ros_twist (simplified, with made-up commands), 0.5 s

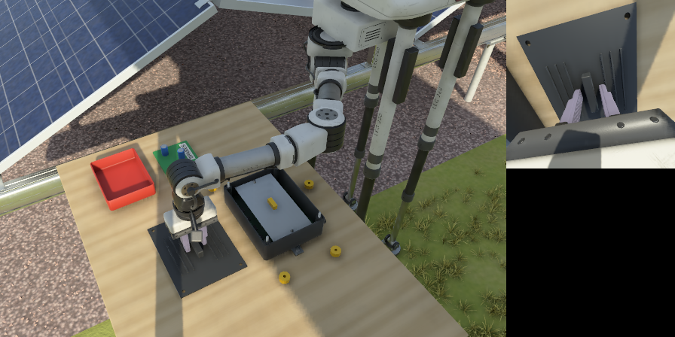R 828 273 22, 0 0 -100, 100 -2 0, 32. Base. Camera 1036 902 914, -36 -61 -70, -86 51 0

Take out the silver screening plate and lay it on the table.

twist: {linear: {x: -0.008, y: 0.000, z: 0.083}, angular: {x: 0.00, y: 0.00, z: 0.00}}
gripper: {position: 0.032}
cmd_vel: {linear: {x: 0.000, y: 0.000}, angular: {z: 0.000}}
